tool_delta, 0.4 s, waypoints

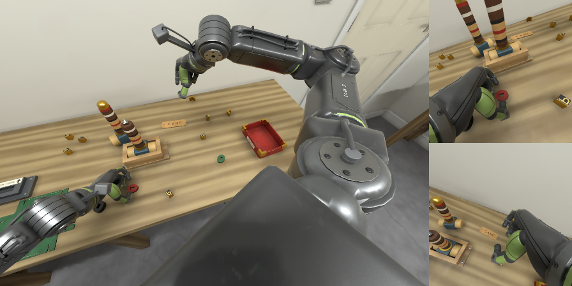R -115 313 439, -37 92 -12, -28 1 96, 29, tips 16 17 107, 16 78 108, 6 43 74, -10 40 66, -21 39 60. L -283 527 205, 37 92 13, 33 0 -94, 26, tips 16 -18 107, 16 -76 107, 6 -44 74, -10 -40 66, -21 -39 59. Base. Head -41 53. Camera 548, 0 80 60, 100 0 0

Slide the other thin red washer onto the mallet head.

R500500500500500500501t500500500i500501500m500500500r500500500l500500500 L490499524500500498499t500500500i500501500m500500500r500500500l500500500 B500500500
